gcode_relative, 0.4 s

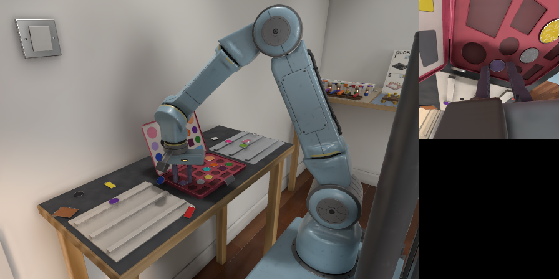R 455 138 24, -1 0 -100, -81 -58 1, 28. Camera -72 631 441, 59 -71 -38, -77 -63 -1

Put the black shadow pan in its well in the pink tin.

G91 G1 X9.9 Y10.7 Z20.7 A-0.8 B-2.0 C2.7 S31.2
